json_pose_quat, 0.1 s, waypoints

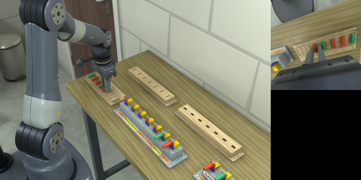R 413 181 36, 0 0 -100, 8 100 0, 17. Base. Camera -112 -703 827, 47 62 -62, 77 -63 -4
{"arm": {"position": [0.413, 0.181, 0.036], "rotation": [0.001, -0.041, -0.999, 0.001], "gripper": 0.017}, "base": [0.000, 0.000, 0.000]}

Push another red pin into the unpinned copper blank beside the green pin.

{"arm": {"position": [0.413, 0.181, 0.033], "rotation": [0.007, -0.041, -0.999, -0.001]}, "base": [0.000, 0.000, 0.001]}
